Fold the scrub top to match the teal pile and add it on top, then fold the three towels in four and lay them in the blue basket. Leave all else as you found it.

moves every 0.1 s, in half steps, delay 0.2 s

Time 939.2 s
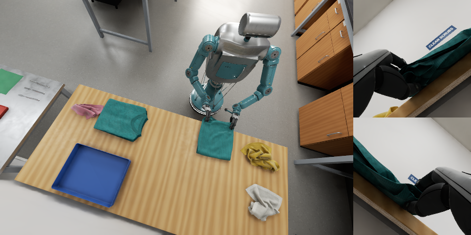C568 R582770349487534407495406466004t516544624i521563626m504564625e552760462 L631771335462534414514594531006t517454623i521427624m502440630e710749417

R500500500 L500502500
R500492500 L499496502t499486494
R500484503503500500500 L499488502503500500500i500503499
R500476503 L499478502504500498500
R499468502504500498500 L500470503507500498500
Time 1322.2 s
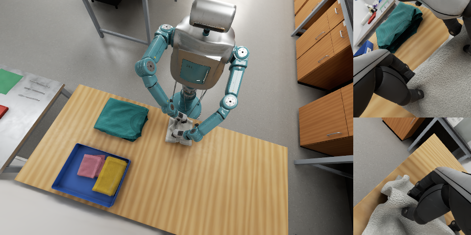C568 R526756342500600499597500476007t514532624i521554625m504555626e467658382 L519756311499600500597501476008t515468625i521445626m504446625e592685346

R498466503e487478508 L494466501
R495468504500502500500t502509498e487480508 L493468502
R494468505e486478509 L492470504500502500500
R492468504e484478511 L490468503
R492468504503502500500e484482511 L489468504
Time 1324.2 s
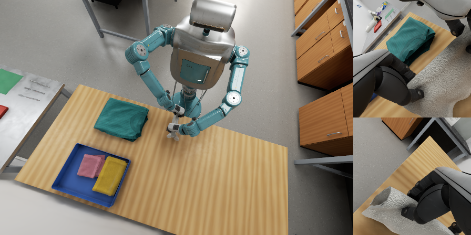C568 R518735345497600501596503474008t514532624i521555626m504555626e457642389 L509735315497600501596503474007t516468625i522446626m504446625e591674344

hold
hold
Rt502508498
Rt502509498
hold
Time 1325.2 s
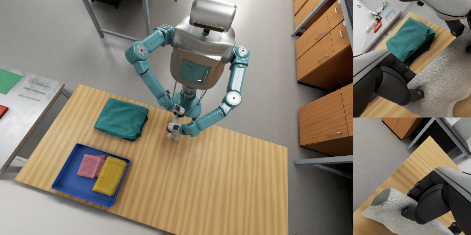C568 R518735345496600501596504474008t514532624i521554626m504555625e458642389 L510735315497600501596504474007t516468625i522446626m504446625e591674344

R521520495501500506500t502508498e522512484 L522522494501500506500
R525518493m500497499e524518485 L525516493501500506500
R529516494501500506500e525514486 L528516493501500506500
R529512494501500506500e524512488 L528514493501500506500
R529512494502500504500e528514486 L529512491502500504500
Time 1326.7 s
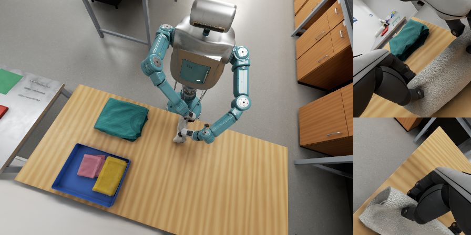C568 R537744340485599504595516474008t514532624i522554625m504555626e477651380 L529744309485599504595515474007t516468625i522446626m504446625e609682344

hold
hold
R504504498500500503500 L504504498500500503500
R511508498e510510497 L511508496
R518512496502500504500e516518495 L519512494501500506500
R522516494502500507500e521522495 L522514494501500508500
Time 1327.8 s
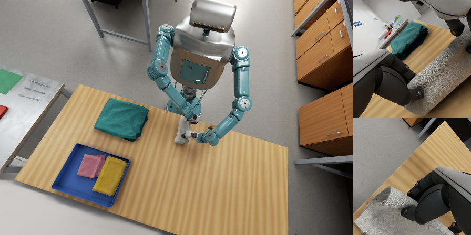C568 R544749338479598506594521475008t514532624i521554625m504555626e484658378 L535749308479598506594522475007t516468625i522446626m504446625e613686345

R522520494501500506500e526534499 L522522494502500507500
R522520494501500506500e523536502 L522520494502500507500
R521522495501500506500e529536501 L521520495501500506500
R522522494501500506500e529536504 L522522494501500506500
R522520494501500506500e531538505 L522522494501500506500
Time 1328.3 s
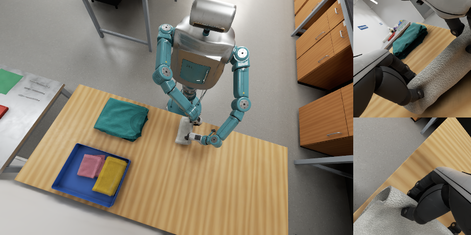C568 R549754337473596507593528475008t514532624i521554625m504555626e491668377 L541754306473596508593528475007t516468625i522446626m504447625e614691347

R521522495501500506500e532536507 L519522494502502504500
R518522496501500506500e533534509 L516520495502502504500
R515518496e528528509 L514518495502500504500
R512512497500500503500e522520507 L511514498500500503500
Re512510504 L506508499
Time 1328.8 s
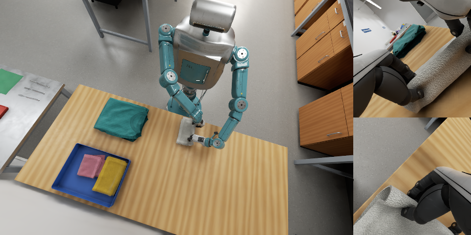C568 R555760335468594509591533476008t514532624i521554625m504555626e499678379 L546760305468594509591533475007t516468625i522446626m504447625e611695348

R502502501 L503502500
hold
hold
B499500500
B490502500
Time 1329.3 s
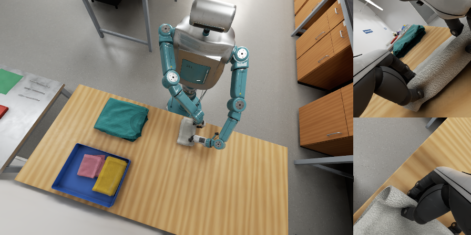C568 R556762335467594509591534476008t514532624i521554625m504555626e502681380 L548762304467594509591534475007t516468625i522446626m504447625e609696349

R500500500 B476506500
B464509500
B460510500
B467509501
B482505500
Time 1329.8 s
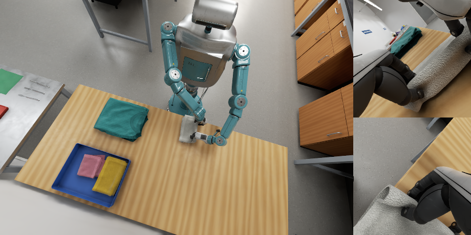C568 R561762343467594509591534476008t514532624i521554625m504555626e507681388 L553762312467594509591534475007t516468625i522446626m504447625e614696357

hold
hold
hold
hold
hold
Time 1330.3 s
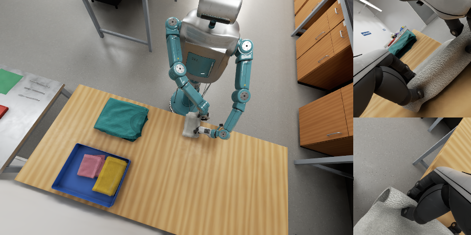C568 R566762351467594509591534476008t514531624i521554625m504555626e512681396 L558762321467594509591534475007t516468625i522446626m504447625e620696365

hold
hold
hold
hold
hold
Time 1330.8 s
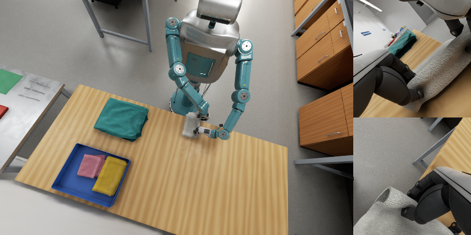C568 R566762351467594509591534476008t514531624i521554625m504555626e512681396 L558762320467594509591534475007t516468625i522446626m504447625e619696365

hold
R503502500500500497500 L504502498500500497500
R507506498 L508506499
R510508497500500497500e504516508 L508508499498500496500
R508506499498500496500e500518503 L508508499498500496500
R504504498 L506504499
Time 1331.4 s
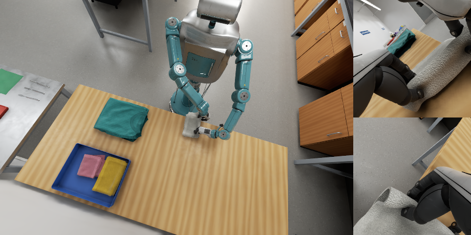C568 R567763351469595509591532476008t514532624i521554625m504555626e513682396 L559762320469595509591533475007t516468625i522446626m504447625e619696365

L503502500
hold
hold
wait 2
L501502498
hold
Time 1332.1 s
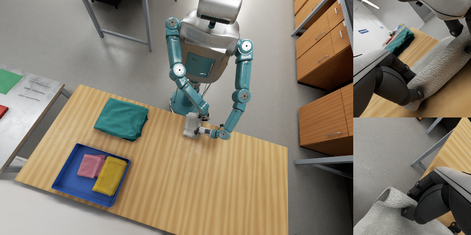C568 R568763351470595508592531475008t514532624i521554625m504555626e513684397 L560763320470595508592531475007t516468625i522446626m504447625e620696365

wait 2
Rt502507499i499497499m500498499 Lt499498500i499502499m501500500
Rt501501499i500504500m500505499 Lt499501500i500496500m500494500
R503500500501500498500t501496500i500512500m500511500e496510505 L501500498500500497500t499505500i500488500m500488500
R503500500500500497500t501494500i500513500m500512500e495514504 L504500498t499506499i500486500m500488499
R503500500t501493500i500512500m500511500e495510504 L503500500500500497500t500506499i499487499m500490500
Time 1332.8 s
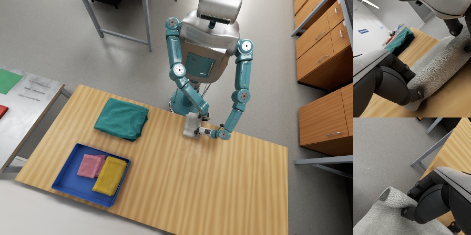C568 R568763351470595508592531475009t514531624i521556626m504556626e513684397 L560763320470595508592531475008t516469625i521445626m504445625e620696365

R503498500500500497500t501496500i500506500m500505500e498506503 L503500500i499491498
R503498500i500502500e498506503 L503500500500500497500i500498499
R503500500500500497500i500499500m500499500e498508503 L503498500i500501500
R503502500e498508503
Re499506502 L501500498498500499500t500497500i500499500m500501500
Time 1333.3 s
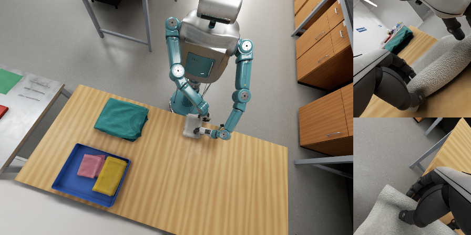C568 R569763350472596508593529475030t515525624i521570625m504570625e512686398 L561763320472596508592529475030t515475624i521429625m504432625e620695365

R501500498 Lt500492499i500501499m500502499
hold
Li500502500m500502500
Lt500498500
hold
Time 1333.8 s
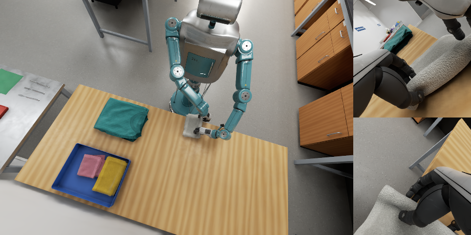C568 R569763350473596508593528475029t515524624i521569625m504569625e512688398 L561763320473596507593528474023t515470623i521431624m504433624e621695365

R503498500498500499500 L503500500t500501501
R508498499 L508500499500500497500i500499500m500501500
R514500495498500496500e508512506 L514498498499500494500t500502500
R522498494499500492500e511516508 L521498495498500493500t500501500
R524496495498502489500e508512506 L526496492497498490500
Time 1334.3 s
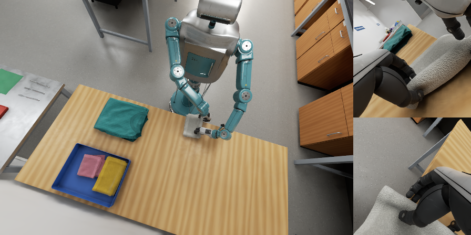C568 R571763350474596507593527475029t515524624i521569625m504569625e512688398 L562763319475596507593526474022t515469624i521431625m504434625e622695365

R522492494497500488500 L526492492497498488500
R516490495495500486500 L523488492497498488500t500501500
R510482497495504486500 L515482496498498489500
R504476498497504488500 L511476498499498492500
R501472498497504490500 L508472499498498493500t500504500i500501500m500496500
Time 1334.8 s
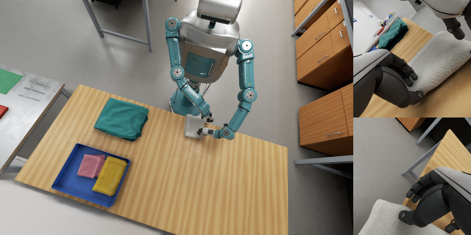C568 R576761349485599504595516474029t515524624i521569625m504569625e513691400 L569761317484599504595516475023t515471624i521430625m504435625e628691364

R500472500497504490500 L506470499499496494500
R497472500499504492500 L504472498499494494500m500497500
R494472501498504493500 L504472498500492497500
R493472502499504494500 L506472499500490497500
R489474502499504494500 L506472502500490497500
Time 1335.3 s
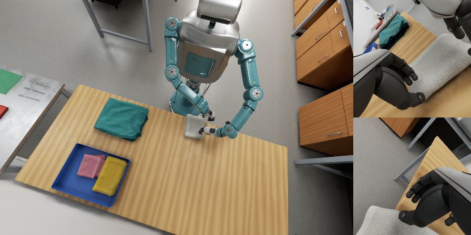C568 R577753348494600502595507470029t515524624i521569625m504569625e504689398 L571754317490599502597510479028t515475624i521431625m504431625e635686363

R484476501498504496500 L503474502500492497500e523476502
R482476501498504496500 L503476502501492498500e518476499
R480478503501504496500 L503476502501492498500
R483480502501504496500 L502480504500494500500
R486484502 L500486503498494499500
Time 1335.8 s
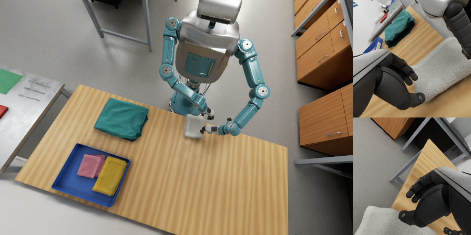C568 R573746349498600500594502466029t515524624i521569625m504569625e496687398 L572747317492600501599508487028t515475624i521431625m504431625e641680363

R489490502498502499500 L500490503
L500494500500498500500
hold
hold
hold
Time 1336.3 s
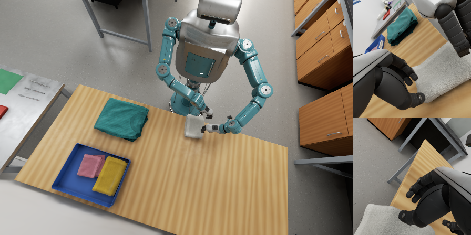C568 R570743349500600500593500464029t515524624i521569625m504569625e490686398 L572744318493600500599507491028t515475624i521431625m504431625e644677363

B500502502
B498509511
B495520525
B492532539
B490542551
B488550561
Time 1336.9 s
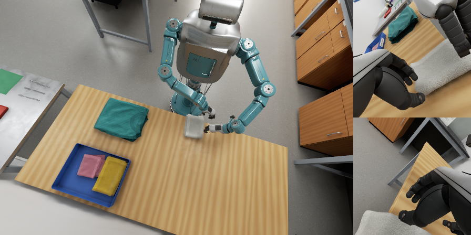C568 R578744349501600500595499467029t515524624i521568625m504569625e497686395 L581744318493600500600507495028t515475624i521431625m504431625e652677366

B485555567
B484557570
B484556570
B485553566
L497500500 B487548560
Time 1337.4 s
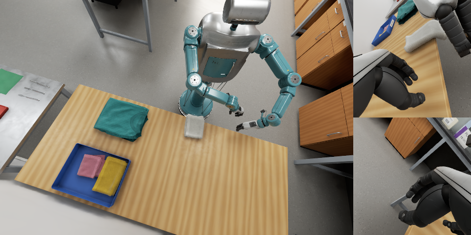C568 R635744356500600500600500491029t515524624i521568625m504569625e545686381 L645744326493600498598507519028t515475624i521431625m504431625e702677390

B490541551
B492532539
B495521526
B498509512
hold
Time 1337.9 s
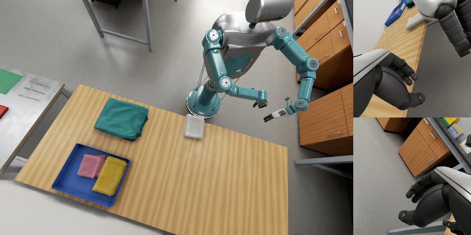C568 R683744374500600500599500512029t515524624i521568625m504569625e589686379 L700744348493600497592508539028t515475624i521431625m504431625e741678422

hold
hold
hold
hold
hold
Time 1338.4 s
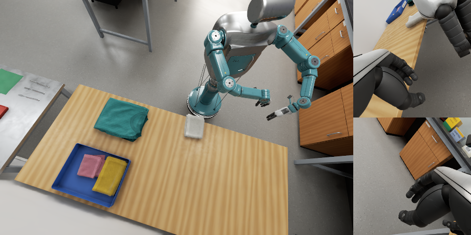C568 R686744376500600500599500514029t515524624i521568625m504569625e593686379 L703744350494600497591507541028t515475624i521431625m504431625e744678425

hold
Re502478494
R502500501e507450488
Re514434488
Re516434492
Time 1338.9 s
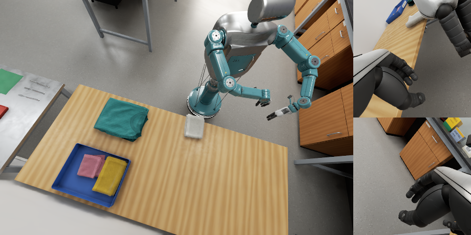C568 R687744376500600500599500515029t515524624i521568625m504569625e593684379 L704744350494600497591507541028t515475624i521431625m504431625e744677425

Re520438497
Re520442503
Re522448507
Re523454509
Re524460511
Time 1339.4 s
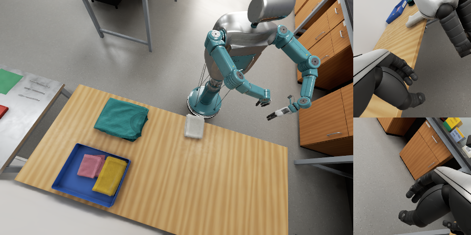C568 R687744376500600500599500514029t515524624i521568625m504569625e598667377 L704744350494600497591507541028t515475624i521431625m504431625e744678425

Re523464512
Re520470513
Re520474513
R499500502e516476512
Re519476514
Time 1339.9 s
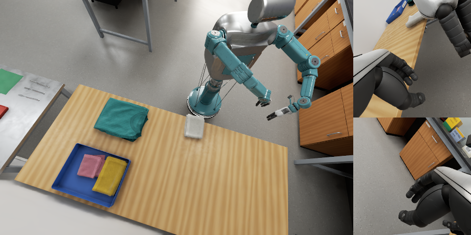C568 R687744376500600500599500514029t515524624i521568625m504569625e604657380 L704744350494600497591507541028t515475624i521431625m504431625e744677425

Re516482512
Re518484513
Re519484514
Re516488512
R500500500t500498500i500502500m500502500e513488512
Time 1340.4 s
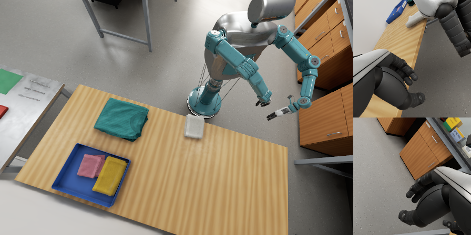C568 R687744376500600500599500515029t515524624i521568625m504569625e609651384 L704744350494600497591507541028t515475624i521431625m504431625e744678425

R487500500500506497500t500493500i500508500m500508500 L502498507500498500500
R469502502498514496500t500487500i500513500m500513500 L506496515500494500500
R449500502496522492500t500484500i500517500m500516500 L513492522500490500500
R433500503496528489500t500482500i500518500m500518500 L516488529500488500500
R426502505496532489500t500482500i500518500m500518500 L518488533500488500500
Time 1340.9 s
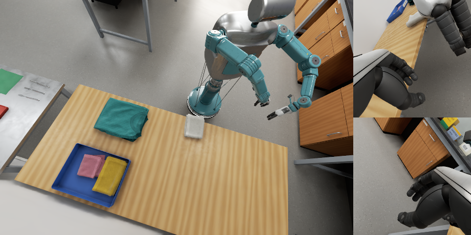C568 R684744376502600499600498510041t515519624i521575626m504575625e609647385 L705743352494600497590507543028t515475624i521431625m504431625e745677427

R425504504494534488500t500482500i500518499m500519500 L518488533499488502500
R425504504494534488500t500485498i500513498m500515499e406526465 L519488532499486502500
R425504504496532489500e397548468 L519488532502486501500
R426506505496532489500m500504500e393566476 L516488532502486501500
R428508504494532488500t500499500i500503499m500501500e394576486 L515488531500486500500
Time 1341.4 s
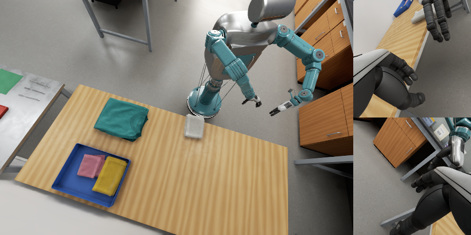C568 R665744377511599492597487480096t515491624i522604625m504603626e586648375 L710740360494600495584508554028t515475624i521431625m504431625e753673438

R428508504494534488500e397580498 L515488531500488500500
R428508504494534488500e406578510 L516488529500488500500
R428508504494534488500e413576520 L516490529500486500500
R430510503496534489500e422566524 L513490530500486503500
R430510503496532489500e433556530 L511488528500486503500
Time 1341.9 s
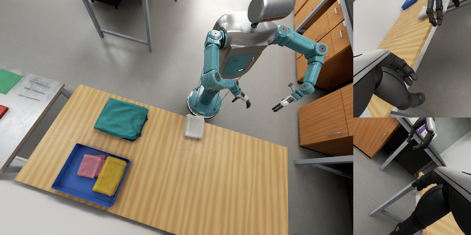C568 R645746378518597482584475453096t515488623i521604625m504606625e558667373 L714737368494600494577508564028t515475624i521431625m504431625e758670449

R432512504494532488500e431562539 L511490528500488500500
R432512504494534488500e435560544 L511490528500488500500
R430512503494534488500e445546541 L510490527500486500500
R432512504493532490500e453538540 L508490526500486500500
R435512504490532490500e451546549 L508490526500486500500
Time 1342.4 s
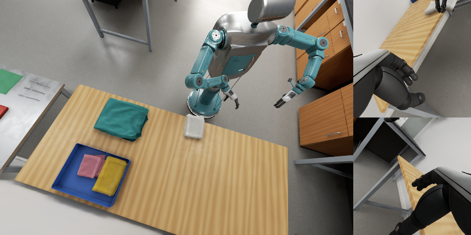C568 R626748379522593471562464431096t515488623i521605625m504606625e538684382 L717734376494600493568509573028t515475624i521431625m504431625e761667459

R435512504483530492500e457546551 L508490526499484502500
R434516506478528496500 L505490526499480502500
R436518505475526497500e475540547 L507490525497478500500
R436520505475526497500e476540549 L507490525497480500500
R436522505475526497500e479540552 L507492525496480502500
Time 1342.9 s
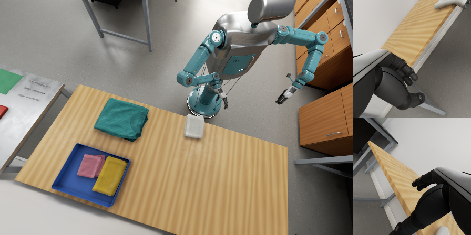C568 R607751379518587454537450422096t515488623i521605625m504606625e526695394 L719731383495600492556510583028t515475624i521431625m504431625e762665469

R438524504474526498500e481542556 L505492524496480502500
R438526504474526498500e484540558 L505492524499480502500
R439526505475526497500e488538556 L505490524499478502500
R441528506475526497500e493536557 L503492522497478500500
R441530506475526497500e498536556 L503492522497480500500
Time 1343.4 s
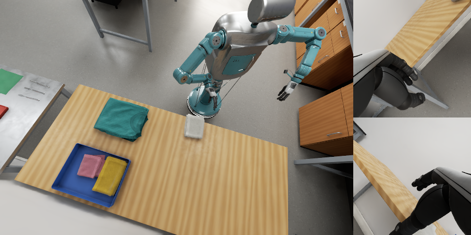C568 R590756380507573432517432429096t515488623i521605625m504606625e521705409 L721729389496599488538513591028t515475624i521431625m504431625e762664480

R440530503474526498500e502534554 L505492521499480502500
R442532501476526499500e508534553 L505492521499480502500
R443532503477526498500e513534552 L502492521497478500500
R443532503475526497500e517534550 L500492520497478500500
R452528501480522497500e519530544 L501494516497484500500
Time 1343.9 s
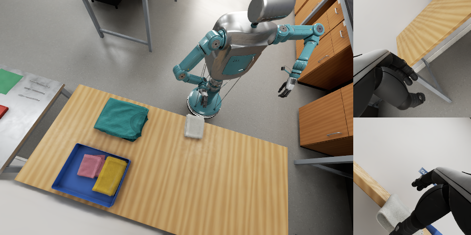C568 R573764380490555417500416445096t515488623i521605625m504606625e521715424 L722726395497599485520515597028t515475624i521431625m504431625e761664488

R464522501487516498500e515522536 L502496511499488502500
R482512501493510500500e509512522 L501498506499492502500
R494504501497504500500
R500500500
hold
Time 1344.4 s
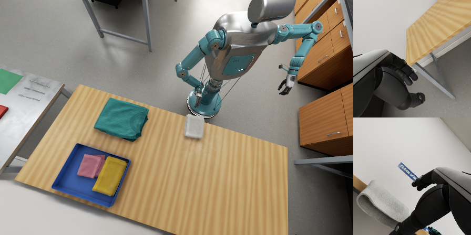C568 R561770381476541412490409460096t515488623i521605625m504606625e525722434 L723725399499598482505518598028t515475624i521431625m504431625e760663493

R500500500t500501500i500498500m500498500
R499504494497498500500t500504501i500495501m500494500
R496508489t500504501
R493514482493496502500t500506501m500494500e509508512
R491518476489494502500e515514516
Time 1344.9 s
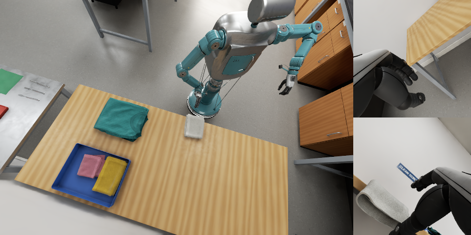C568 R561770380477539411490408462095t515490624i521598626m504603625e525722434 L723725399499598482505518598028t515475624i521431625m504431625e760663493

R489520474489494502500i500503498e518516513 L499500502
R489518472488494503500i500504498e521516508
R489516472488494503500i500504498e524516505
R490514470488494503500t500503500i500507498m500499500e524514498
R491510468490494503500t500499500i500508498m500500501
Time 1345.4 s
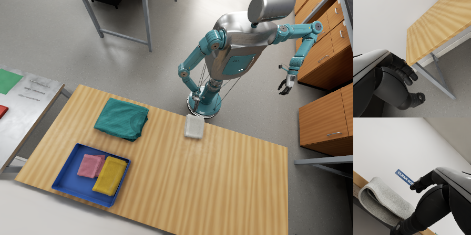C568 R558774373480529406494404471086t515495624i521595627m504599625e529725437 L722725399499598482505518598028t515475624i521431625m504431625e760663493

R492506467494496501500t500499500i500504498
R492504467496498499500
R495504466496500499500i500498500
R495502466494500501500i500501500m500500499
R493502465496498502500i500499500
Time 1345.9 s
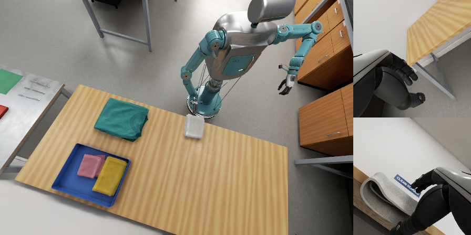C568 R556776364484522404496402479089t515495624i521599625m504599626e535728434 L722725399499598482505518598028t515475624i521431625m504431625e760664493

R495500466
R495500466
R493500465
R495500466
R496500472
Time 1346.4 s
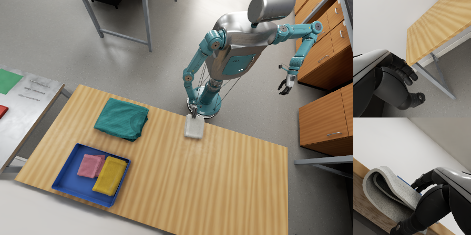C568 R555776354485519403497402481088t515495624i521598625m504599625e539729430 L722725399499598482505518598028t515475624i521431625m504431625e760664493

R497500480
R498500489
R499500494
hold
hold
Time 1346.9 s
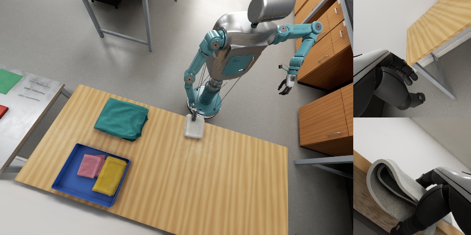C568 R554776349485519403497402481088t515495624i521598625m504599625e541729426 L722725399499598482505518598028t515475624i521431625m504431625e760664493

hold
R498498499
R500496497
R500492500
R499490504
R500492510
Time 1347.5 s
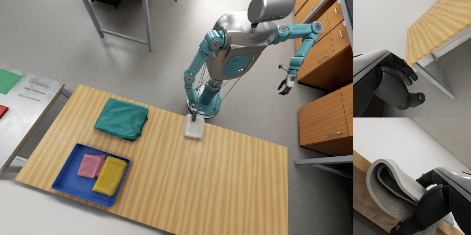C568 R554776348485519403497402481088t515495624i521598625m504599625e541729426 L722725399499598482505518598028t515475624i521431625m504431625e760664493

R502496511
R502496514
R504496515
R504496515
R502496514
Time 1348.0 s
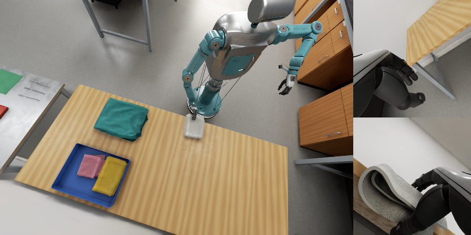C568 R554774351484519403497402481088t515495624i521598625m504599625e538728428 L722725399499598482505518598028t515475624i521431625m504431625e760664493

R500494513
R503492512
R503492512
R502490511
R501488508
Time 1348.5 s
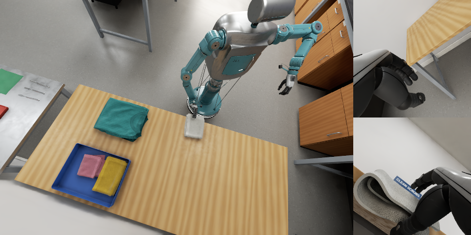C568 R555772355485520403497402481088t515495624i521598625m504599625e535727430 L722725399499598482505518598028t515475624i521431625m504431625e760664493

R501488506
R500486503
R500486500
R500486500
R500486500
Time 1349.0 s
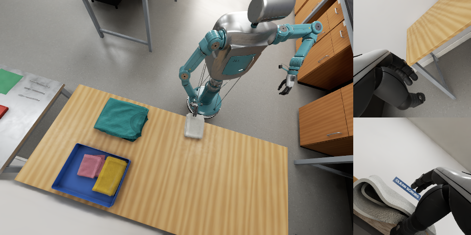C568 R555769357484519403497402481088t515495624i521598625m504599625e531725431 L722725399499598482505518598028t515475624i521431625m504431625e760664493

R500488497
R500492497
hold
R500498500
hold
